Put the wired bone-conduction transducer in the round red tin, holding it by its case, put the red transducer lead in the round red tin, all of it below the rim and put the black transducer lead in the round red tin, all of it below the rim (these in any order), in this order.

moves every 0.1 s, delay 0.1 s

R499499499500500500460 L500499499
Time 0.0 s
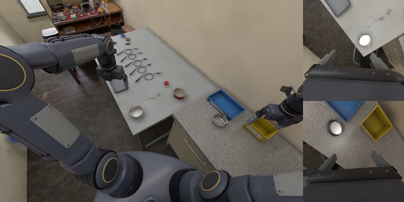C555 R625630306500600500598500480110e589537246 L453621358500600500598500480110e430536287

R493500503500496500460
R483502510500490500460 L499500499
R469505519500483500460 L499500499
R458508527500478500460
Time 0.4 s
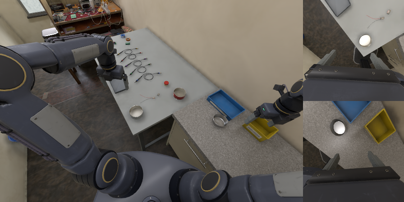C555 R620631310500600500600500490083e589537246 L453621358500600500598500480110e430536287

R452509530500475500460
R449510531500474500460
R450511531501474500500
R450512531501475500500
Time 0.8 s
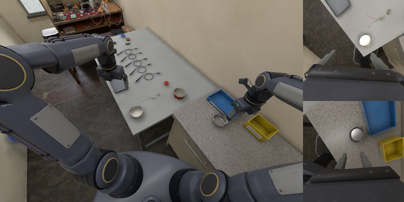C555 R599635323500600499596500528036e591539254 L453621357500600500598500480110e430536287

R451513530500476500500
R451513531500476501500
R450514531501477501500
R451515530501477500500
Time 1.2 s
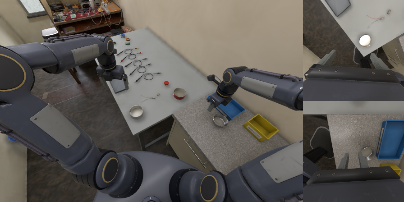C555 R577641337500600500579500561030e592543269 L453622357500600500598500480110e430536287

R452515530500478500500
R451515531500479500500
R453515530501480500500e486523542
R452516530501479501500
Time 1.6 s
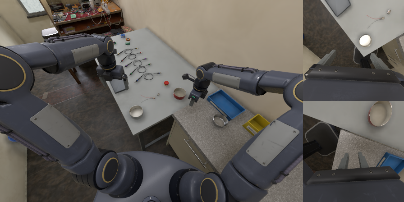C555 R553649353500600499552500586030e586554292 L453622357500600500598500480110e430536287

R452517530501480501500
R452518530501481500500
R451519530501481500500
R454519529501482500500
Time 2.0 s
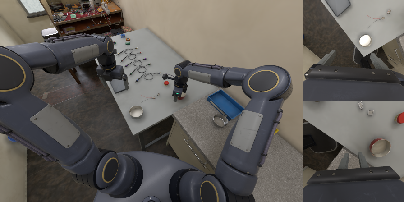C555 R535656365500600499527500596030e578563305 L453622357500600500598500480110e430536287

R454520530501483500500
R455521529501484500500
R458521526500486501500
R466518522501488501500
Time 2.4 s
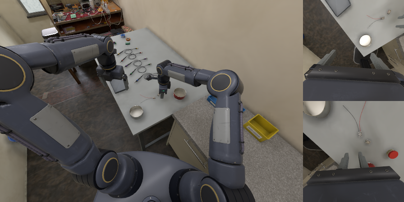C555 R515666378500600499502501600030e562578318 L453622357500600500598500480110e430536287

R475513517501491500500
R483508512501494500500
R490505507
R496502503501499500500
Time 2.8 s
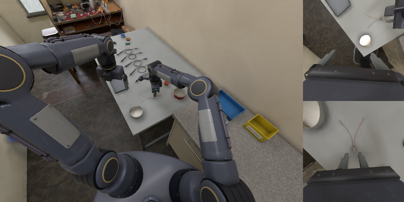C555 R504671385500600499490501599030e549590323 L453622357500600500598500480110e430536287

R499500501
R500499500
hold
hold
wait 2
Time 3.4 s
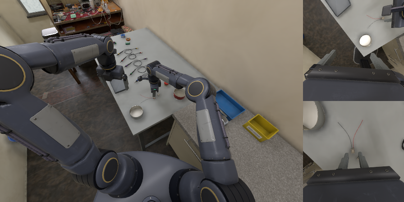C555 R503672385500600500489500599030e547591324 L453622357500600500598500480110e430536287

hold
R502498498
hold
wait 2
R501506498500499500496
